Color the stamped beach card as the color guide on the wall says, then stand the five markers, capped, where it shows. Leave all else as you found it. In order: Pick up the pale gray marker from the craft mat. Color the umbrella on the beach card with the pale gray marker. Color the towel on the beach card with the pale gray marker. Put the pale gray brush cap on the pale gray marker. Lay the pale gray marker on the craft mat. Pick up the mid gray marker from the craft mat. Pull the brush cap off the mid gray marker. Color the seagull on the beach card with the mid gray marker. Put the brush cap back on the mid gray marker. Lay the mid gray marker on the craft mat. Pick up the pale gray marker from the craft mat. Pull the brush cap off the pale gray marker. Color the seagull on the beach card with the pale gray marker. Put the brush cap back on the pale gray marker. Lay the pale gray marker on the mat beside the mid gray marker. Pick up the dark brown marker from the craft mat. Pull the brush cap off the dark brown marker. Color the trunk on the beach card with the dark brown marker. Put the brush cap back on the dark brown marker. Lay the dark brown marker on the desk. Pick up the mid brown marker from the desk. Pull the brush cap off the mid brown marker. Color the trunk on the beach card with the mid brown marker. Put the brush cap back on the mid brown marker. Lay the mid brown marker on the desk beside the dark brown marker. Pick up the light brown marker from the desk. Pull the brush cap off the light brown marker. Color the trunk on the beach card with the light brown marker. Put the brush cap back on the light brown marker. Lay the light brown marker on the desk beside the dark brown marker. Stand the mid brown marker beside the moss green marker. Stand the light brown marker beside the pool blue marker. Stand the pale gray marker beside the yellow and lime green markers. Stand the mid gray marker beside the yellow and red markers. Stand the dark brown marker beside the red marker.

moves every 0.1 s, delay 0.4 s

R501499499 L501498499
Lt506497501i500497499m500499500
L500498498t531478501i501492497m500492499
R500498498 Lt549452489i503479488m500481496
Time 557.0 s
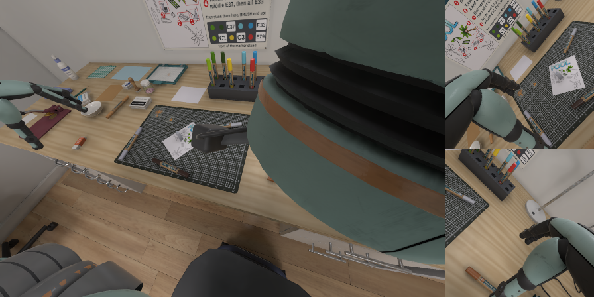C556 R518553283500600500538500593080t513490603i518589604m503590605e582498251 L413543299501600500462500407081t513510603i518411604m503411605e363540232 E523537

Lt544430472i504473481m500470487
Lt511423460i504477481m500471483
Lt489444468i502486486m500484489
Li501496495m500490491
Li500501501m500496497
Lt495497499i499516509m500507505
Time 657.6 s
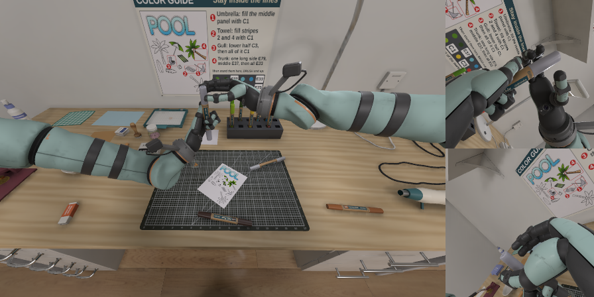C544 R491535328405500470470500595032t512517604i519561606m505561605e599528276 L502548326590457495499509400000t554419566i520461549m504462545e410528282 E500523

Rt500504500m500495500
Rt500504500i500496500m500495500
Rt500504500i500495500m500495500
Rt500504500i500495500m500495500
Rt500504500i500495500m500495500
Rt500504500i500495500m500495500
Rt500504500i500495500m500495500
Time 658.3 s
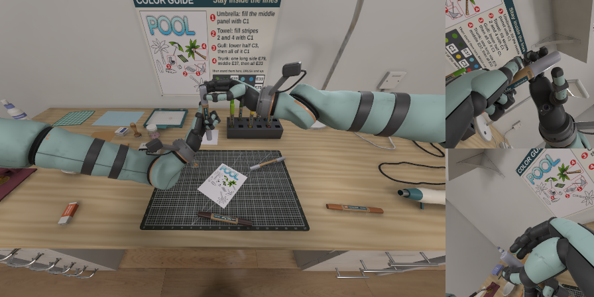C544 R491535328405500470470500595020t513522604i520555605m505555605e599528276 L502548326590457495499509400000t554419566i520461549m504462545e410528282 E500523

Rt500499500i500494500m500501500
Rt501510497i499495498m500495497
Rt502522491i498491495m499490494
Rt504531485i496487492m499486492
Rt504529486m499487493
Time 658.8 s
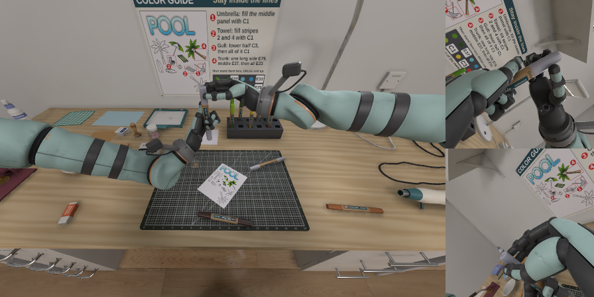C544 R491535328405500470470500595009t513526605i520548606m505549606e599528276 L502548326590457495499509400000t554419566i520462549m504462545e410528282 E500523

R500497498i497486493m499486493
R500495498
R500493498
R500492498
R499492498
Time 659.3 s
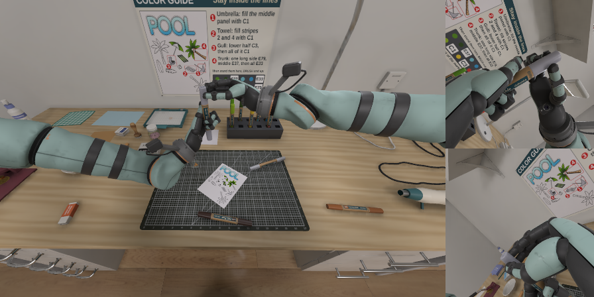C544 R491535328405500470470500595006t513529604i519547605m505548605e599528276 L502548326590457495499509400000t554419566i520462549m504462545e410528282 E500523

R499491498
hold
hold
R500499498
hold
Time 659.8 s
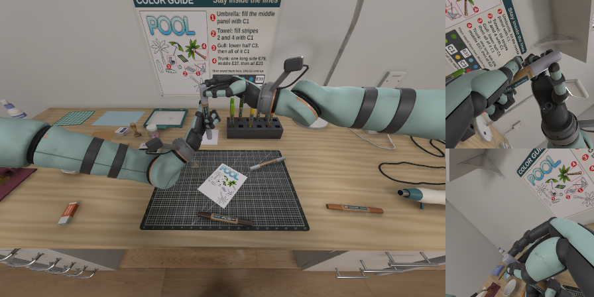C544 R491533328405500470470500595005t509529604i519546604m500548605e599526276 L503547326590458495499510400000t554419566i520462549m504462545e410527281 E500523

Rt504515492i498490496m502494496
Rt503513493m502496498
Rt503514493i498488496
Rt500486505i502507501m502512504
Rt499481505i501513501m501518504 L500498499
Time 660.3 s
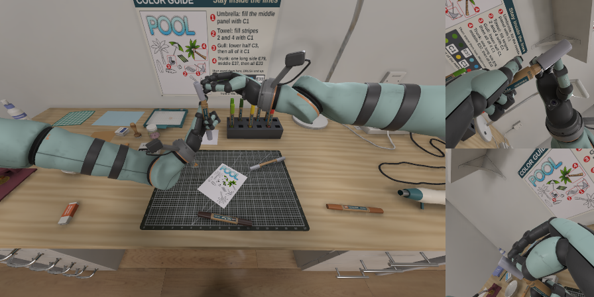C544 R491531328405500470470500595000t512542599i519543603m503539601e598525275 L502548326590457495499509400000t554419566i519462548m504462545e410528282 E500523

Rt498477504i500517501m501521504 Li500497498m500496499
Rm500515502 Li500498498m500497499
hold
Rt500496500m499503500
hold
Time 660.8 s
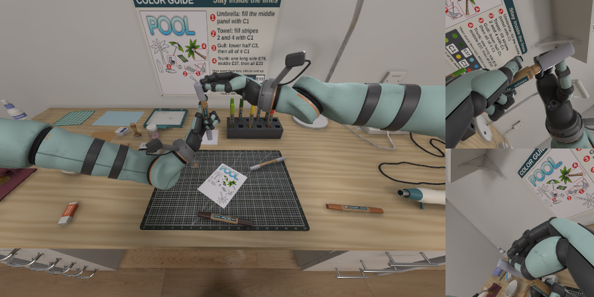C544 R491531328405500470470500595001t514534603i520549605m506546603e598525275 L502548326590457495499509400000t554419566i519462548m504462545e410528282 E500523

hold
hold
hold
hold
hold
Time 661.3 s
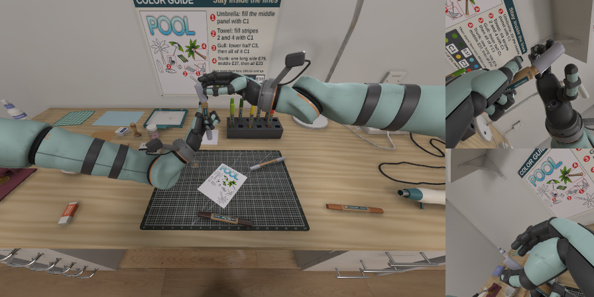C544 R491531328405500470470500595031t512517604i520561606m505561605e598525275 L502548326590457495499509400000t554419566i519462548m504463545e410528282 E500523

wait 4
R498499498
hold
hold
hold
R499499498500500498500
R499499498500500495500
R498499498500500493500
R498499498500500492500
R497499498500500492500
